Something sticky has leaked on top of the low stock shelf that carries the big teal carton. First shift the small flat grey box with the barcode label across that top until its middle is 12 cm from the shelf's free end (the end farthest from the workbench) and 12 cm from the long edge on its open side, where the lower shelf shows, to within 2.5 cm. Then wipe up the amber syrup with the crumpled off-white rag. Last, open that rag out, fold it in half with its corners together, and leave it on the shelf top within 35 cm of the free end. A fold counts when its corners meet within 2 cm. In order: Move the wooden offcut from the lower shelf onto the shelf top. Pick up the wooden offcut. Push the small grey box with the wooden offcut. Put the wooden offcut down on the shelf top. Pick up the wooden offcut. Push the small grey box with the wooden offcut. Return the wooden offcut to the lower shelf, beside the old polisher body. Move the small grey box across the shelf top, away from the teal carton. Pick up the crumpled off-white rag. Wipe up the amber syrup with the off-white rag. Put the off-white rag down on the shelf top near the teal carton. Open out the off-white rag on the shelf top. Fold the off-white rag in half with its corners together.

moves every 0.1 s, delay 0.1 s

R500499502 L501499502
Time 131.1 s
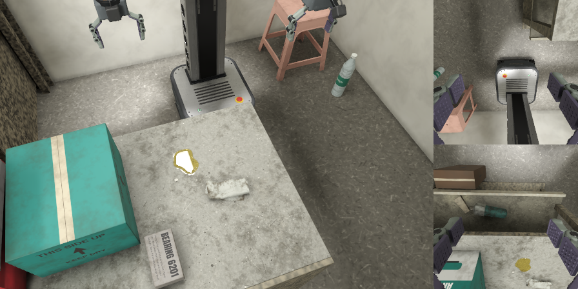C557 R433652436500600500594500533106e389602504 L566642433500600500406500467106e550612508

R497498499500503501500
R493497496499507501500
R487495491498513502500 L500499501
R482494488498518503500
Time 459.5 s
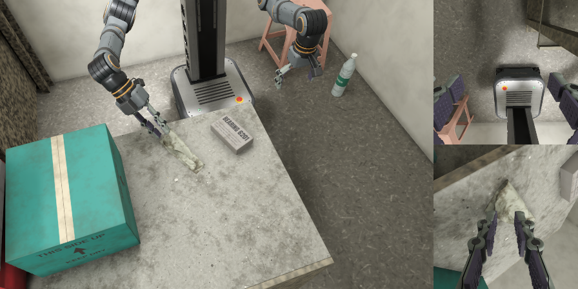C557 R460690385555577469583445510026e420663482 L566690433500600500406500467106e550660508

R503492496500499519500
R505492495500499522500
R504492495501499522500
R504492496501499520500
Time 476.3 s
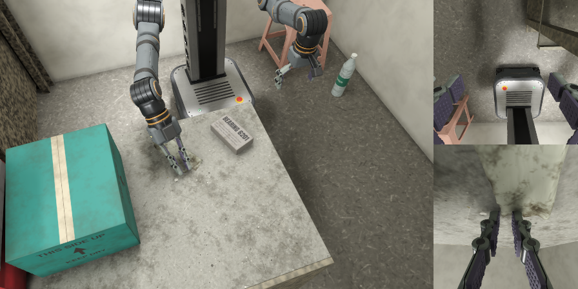C557 R478696358537579451580500560016e448652467 L566690433500600500406500467106e550660508

hold
R501499501
R501500501
R501501502
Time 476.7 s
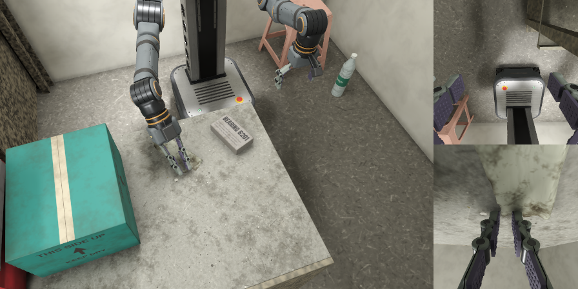C557 R478696357537579451580500560017e448652467 L566690433500600500406500467106e550660508

R500501502499500501483
hold
hold
hold
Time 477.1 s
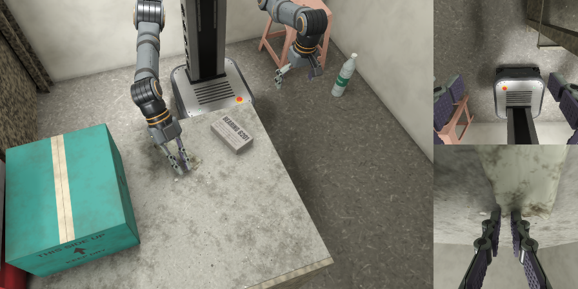C557 R478696357537579450580500560009e449652467 L566690433500600500406500467106e550660508

hold
hold
R501501502
hold
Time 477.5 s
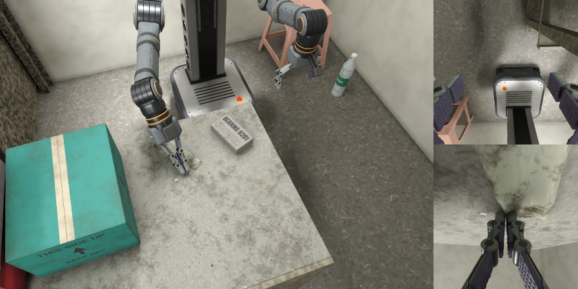C557 R478696357537579450580501560001e449652467 L566690433500600500406500467106e550660508

hold
hold
hold
R500501502
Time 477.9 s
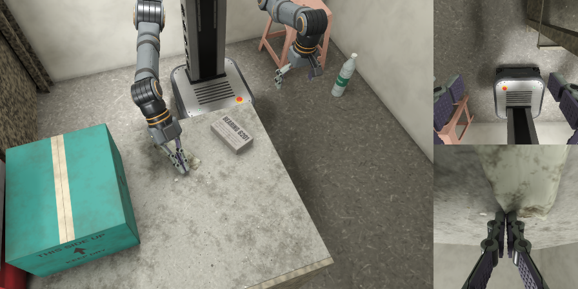C557 R478696357537578450580501560001e449653467 L566690433500600500406500467106e550660508

hold
hold
R501498502
R501497503501500500500
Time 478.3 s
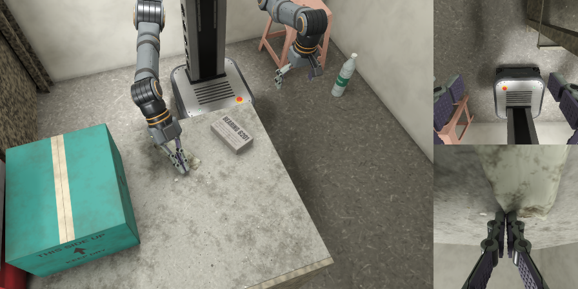C557 R478696357537578450580501560001e448653467 L566690433500600500406500467106e550660508

R502494505
R502492506
R502490508
R503490508
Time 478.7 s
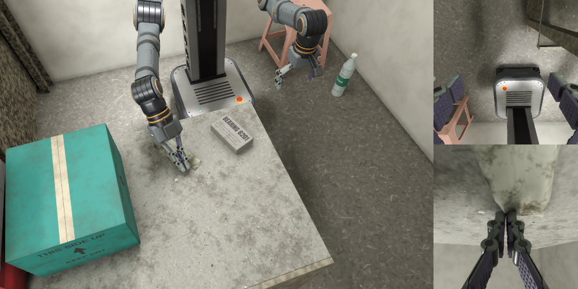C557 R479695359537579451580500560001e448654468 L566690433500600500406500467106e550660508

R504491509501499500500
R505491510
R505492511
R505493512
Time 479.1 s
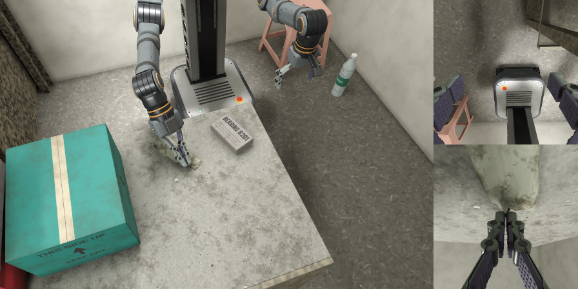C557 R480692361537579452579500561001e448656469 L566690433500600500406500467106e550660508

R505494512
R506495512
R506495512
R506496512
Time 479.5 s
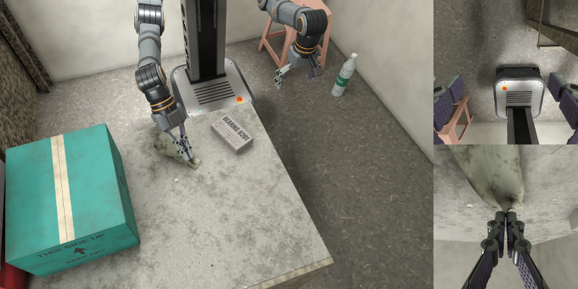C557 R482690365537579452579500561001e447659472 L566690433500600500406500467106e550660508

R506496512
R506497512
R506497511
R505497508
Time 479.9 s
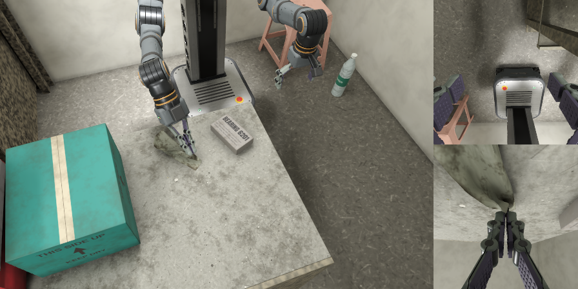C557 R484689369537579452579500561001e447663474 L566690433500600500406500467106e550660508

R503498506
hold
hold
hold
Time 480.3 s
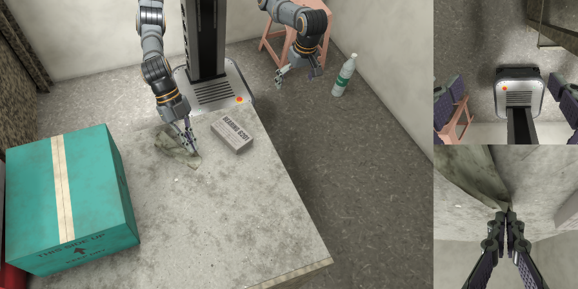C557 R484689371537579452579499561001e447664475 L566690433500600500406500467106e550660508

hold
hold
R501497501
R501496501
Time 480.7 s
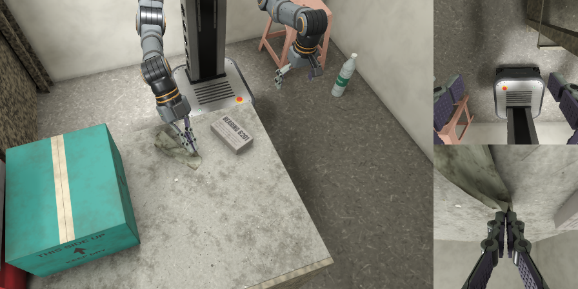C557 R484689371538579452579499561001e447664475 L566690433500600500406500467106e550660508

R501494502499500500500
R501493502
R501492502
R501492502
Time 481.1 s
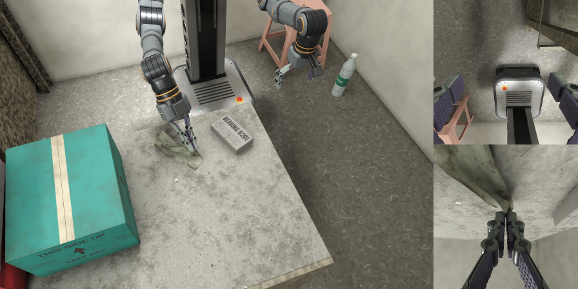C557 R485688371538579452579500561001e447664476 L566690433500600500406500467106e550660508

R501492502499501500500
R501492502
R501493502
R501494502
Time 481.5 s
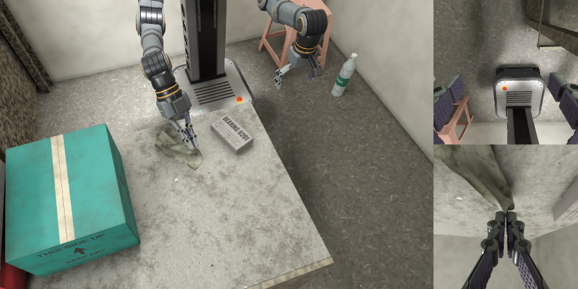C557 R485685371537579451580500560001e447664476 L566690433500600500406500467106e550660508

hold
hold
hold
hold
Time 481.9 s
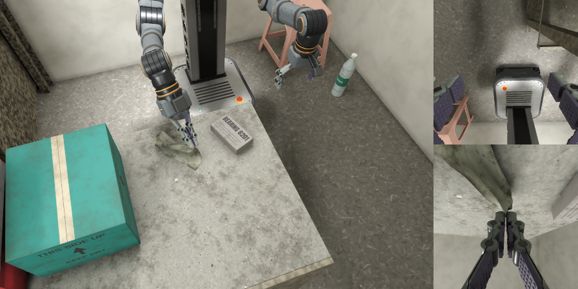C557 R485685371537579451580500560001e447664475 L566690433500600500406500467106e550660508

hold
hold
hold
R501499503
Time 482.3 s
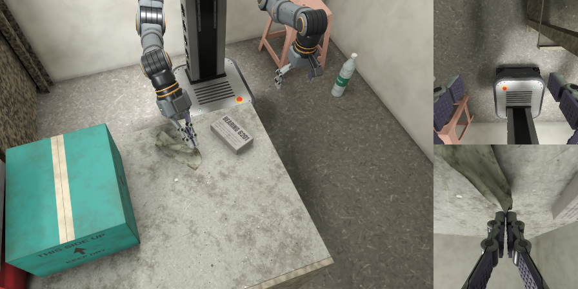C557 R485684371537579451580500560001e447664475 L566690433500600500406500467106e550660508

R501500504
R502501506
R502502506
R502502507
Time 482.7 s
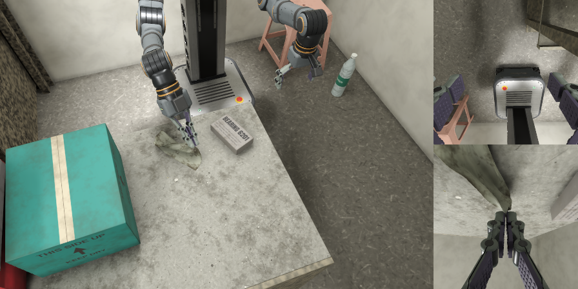C557 R485685372537579450580500560001e447665476 L566690433500600500406500467106e550660508

R502502507
R502501507
R502502507
R501502506501499500500
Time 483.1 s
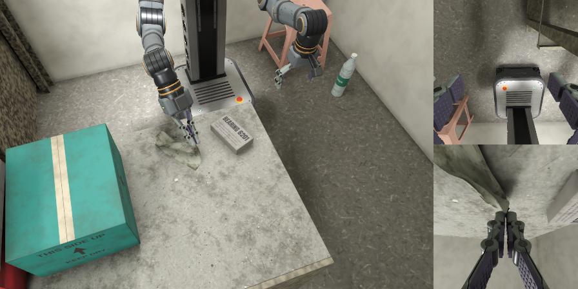C557 R486686374537579450580500560001e446666478 L566690433500600500406500467106e550660508

R501501505
hold
R501499503
hold
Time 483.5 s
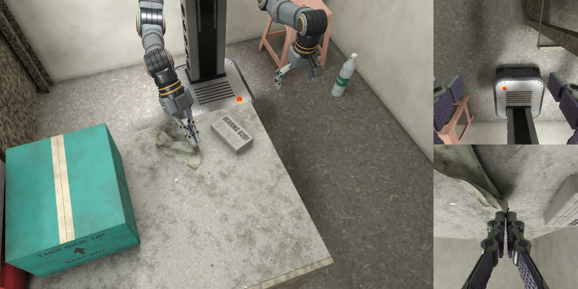C557 R486687375538579452579500561001e446667478 L566690433500600500406500467106e550660508

hold
hold
R500499501
hold
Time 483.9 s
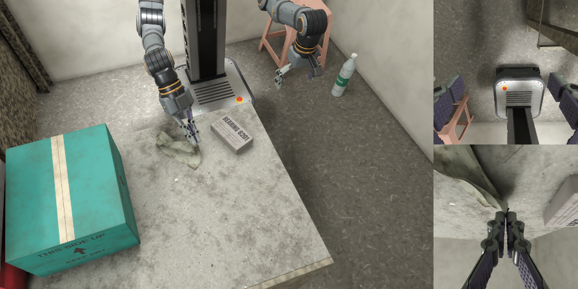C557 R486687376538579452579500561001e446667479 L566690433500600500406500467106e550660508

hold
R500497499
R499496496
R498494493499501500500
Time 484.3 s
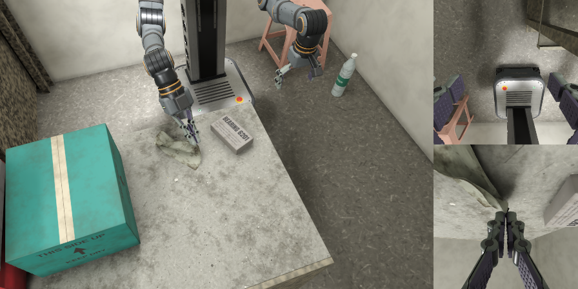C557 R486687375538579452579500561001e446667478 L566690433500600500406500467106e550660508

R497493491
R496494490
R496495489
R496498489
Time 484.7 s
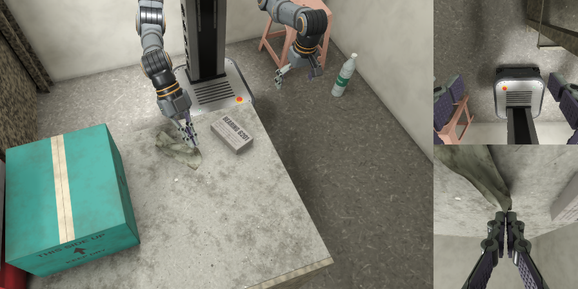C557 R485685371537579451580500560001e447665476 L566690433500600500406500467106e550660508

R496499488
R496500488
R496501488
R496503490
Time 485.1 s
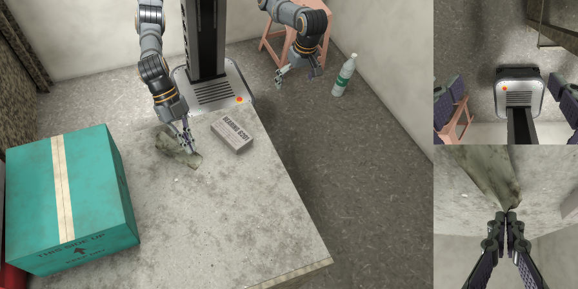C557 R483685367537579451580500560001e447661473 L566690433500600500406500467106e550660508

R497504491
R497505492499499500500
R498505492
R498506493
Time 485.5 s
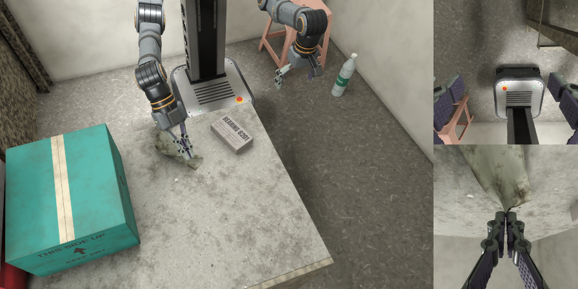C557 R482687363538578451579500561001e448658470 L566690433500600500406500467106e550660508

R499507494
R499506496500499500500
R500507497
R500506497
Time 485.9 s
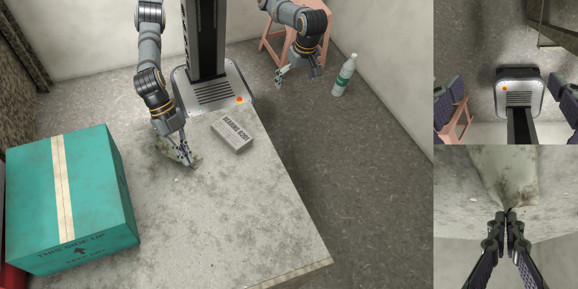C557 R482690360539578451579500562001e449655469 L566690433500600500406500467106e550660508

R500506498
R500506499500499501500
R500506500
R501505500
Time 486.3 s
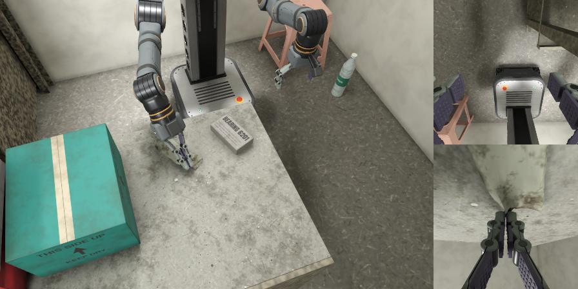C557 R481693359539579452578500563001e449653468 L566690433500600500406500467106e550660508

R501504501
hold
hold
hold
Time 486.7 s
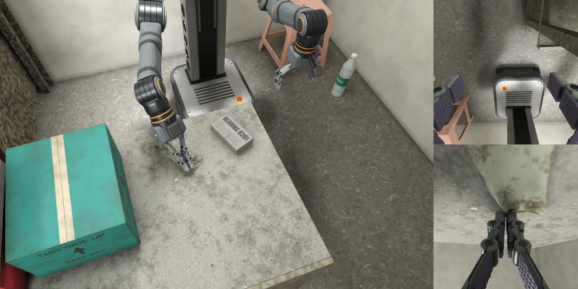C557 R482695358539579452578500563001e450653467 L566690433500600500406500467106e550660508

hold
hold
hold
hold
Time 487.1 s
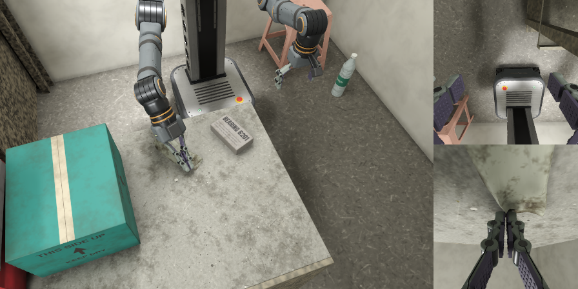C557 R482695358539579452578500563001e450653467 L566690433500600500406500467106e550660508

R501498502
R502499503500499500500
R503499505
R503499506
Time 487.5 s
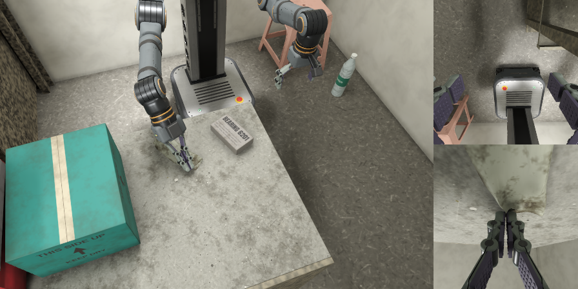C557 R482695359539579452577500563001e450653467 L566690433500600500406500467106e550660508

R504499506
R504499505
R503500505
R502499505
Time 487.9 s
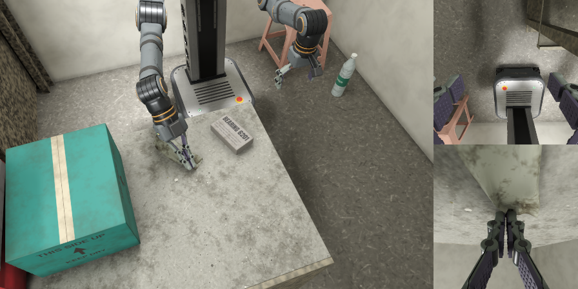C557 R483695360539579452577500563001e450654468 L566690433500600500406500467106e550660508

hold
R501499502500500500519
R499499500
R498498499499500500521
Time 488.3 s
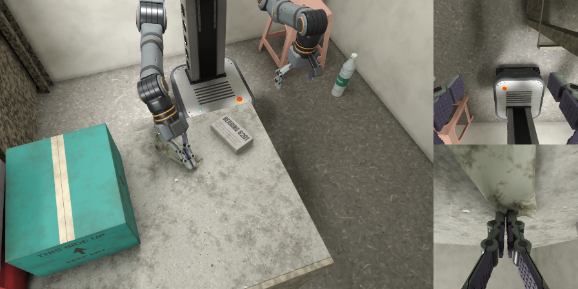C557 R483696361539579452577500563001e450655469 L566690433500600500406500467106e550660508

R496498499
R496498499
R497498499
hold
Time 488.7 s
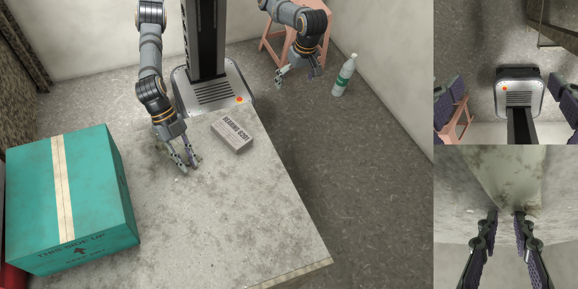C557 R482696360539579452577500563022e449655468 L566690433500600500406500467106e550660508

hold
hold
hold
hold
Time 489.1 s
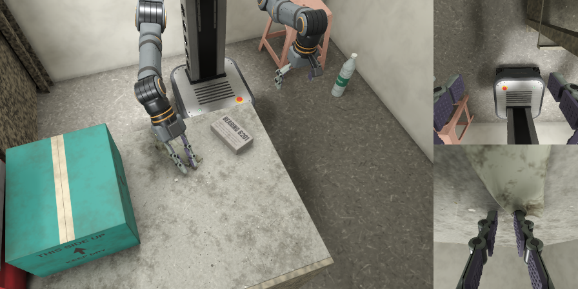C557 R482695359539579452577500563022e449654468 L566690433500600500406500467106e550660508

hold
R501497502
R501495502
R501493502
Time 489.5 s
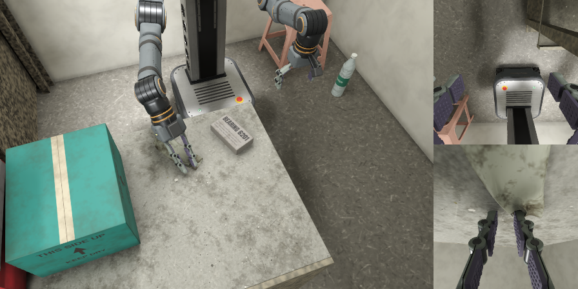C557 R482695359539578452577500563022e449654468 L566690433500600500406500467106e550660508

R500492502500500500504
R500490502
R500488502500500500508
R500486502
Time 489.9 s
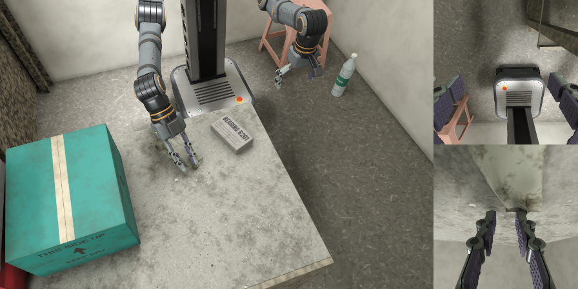C557 R482693359539579452577500563028e449654468 L566690433500600500406500467106e550660508

R500486501500500500503
R501487501
R501489501
R501492502
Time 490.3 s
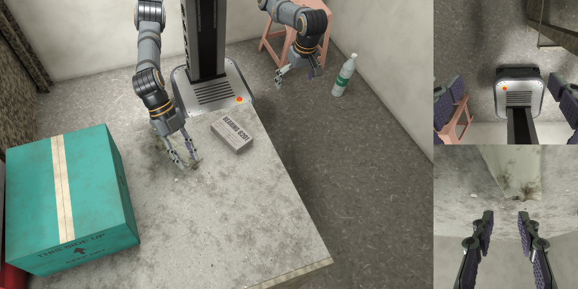C557 R482689359539579452577500563034e449653467 L566690433500600500406500467106e550660508

hold
hold
hold
hold
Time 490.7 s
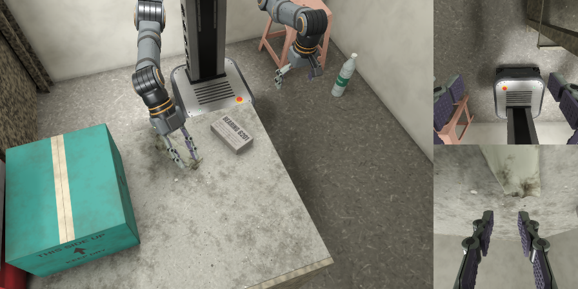C557 R482687360539579452577500563034e449653467 L566690433500600500406500467106e550660508

R493497507502502501505
R486496513505504503512
R477495521508507505500
R472495525510509507513
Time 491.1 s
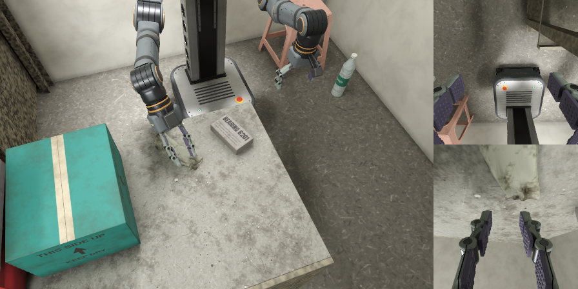C557 R479687362536581454579500561043e448654468 L566690433500600500406500467106e550660508

R469495527511510508500
R469496526512509508500
R470497524513508507500
R471498523514507507504
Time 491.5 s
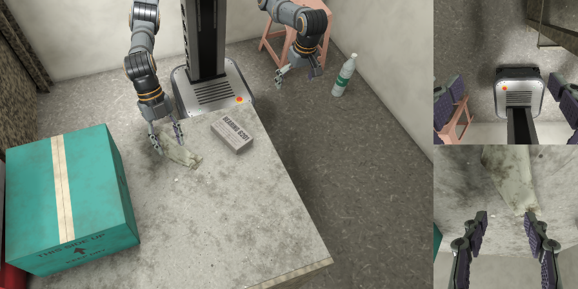C557 R468686370523589461586500552051e444657470 L566690433500600500406500467106e550660508

R472498522514507507500
R473499522513506507500
R476499520512506506500
R481499516510504505500
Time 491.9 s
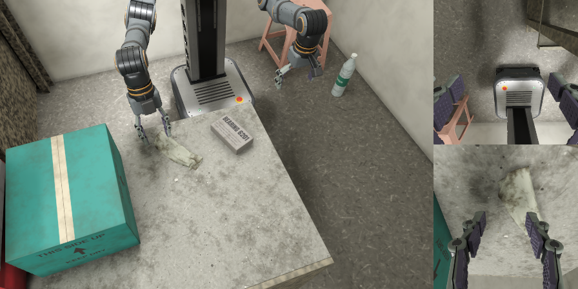C557 R458685378513596474590499544055e441656470 L566690433500600500406500467106e550660508

R488498510506503503500
hold
hold
hold
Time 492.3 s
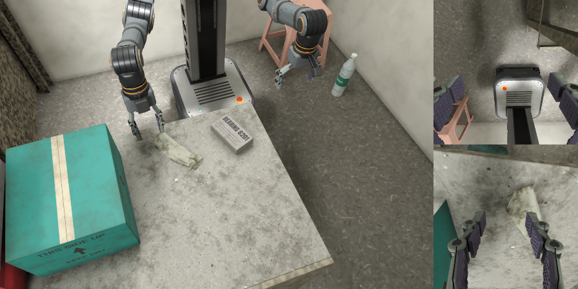C557 R454685381509598481591499541055e440654469 L566690433500600500406500467106e550660508

R502501500498496499495
R503503499496493498485
R504506497494488497500
R505507496493486495482
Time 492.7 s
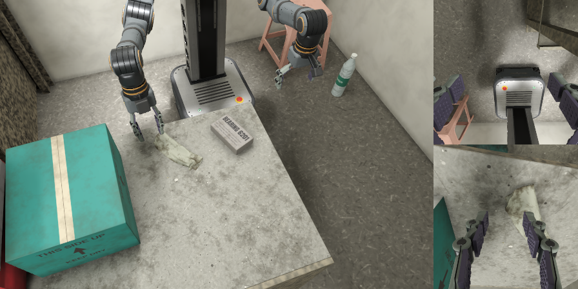C557 R455686380512597479589499546042e439655469 L566690433500600500406500467106e550660508

R505509495492484494500
R505509494492483494485
R505509495491483494500
R505508495491484495492
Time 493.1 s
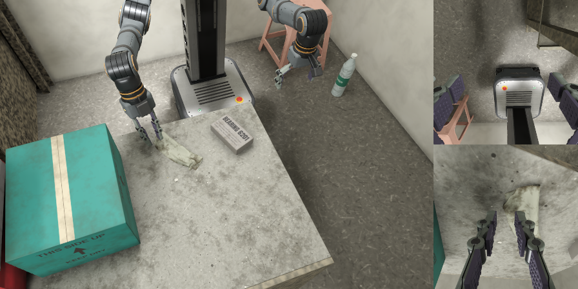C557 R456690378523594474578499563020e436657471 L566690433500600500406500467106e550660508

R504507497493488495500
R503507498495491496500
R503507499497494497500
R502507500498496498500
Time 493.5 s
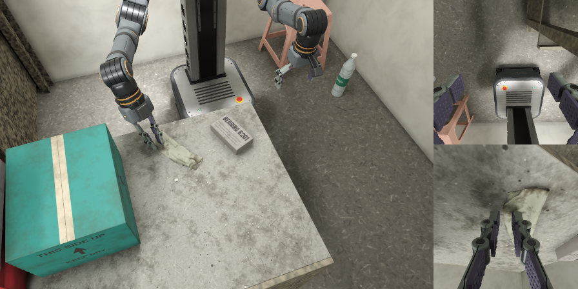C557 R458693376533590471567500574017e433658473 L566690433500600500406500467106e550660508

R501505501498498499500
R501504501498499499500
hold
hold
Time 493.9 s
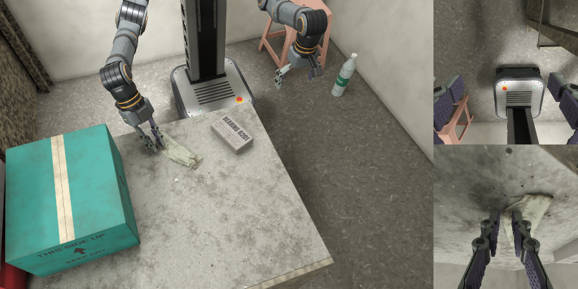C557 R458696376535589469565500576017e432659474 L566690433500600500406500467106e550660508

hold
hold
hold
hold
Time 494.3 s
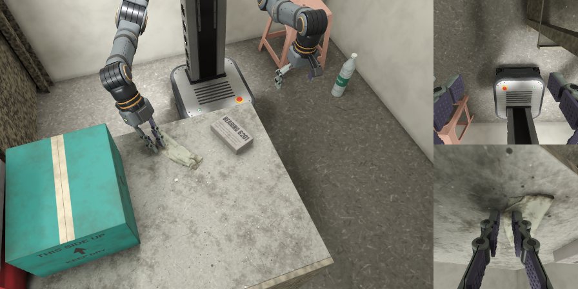C557 R458696376535588469565500576017e432659474 L566690433500600500406500467106e550660508

hold
hold
R500499502
R500500502
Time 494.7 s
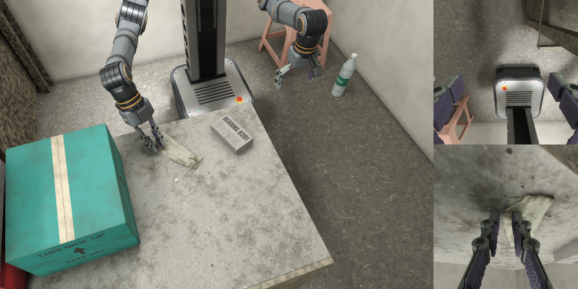C557 R458696376535588469565500576017e432659474 L566690433500600500406500467106e550660508

R501501501
R502501499
hold
R502501499500500500483
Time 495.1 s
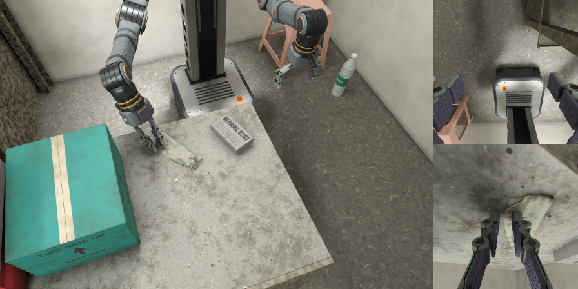C557 R458696376535588469565500576017e432659474 L566690433500600500406500467106e550660508

hold
R502501502
R502501502500500500500
hold
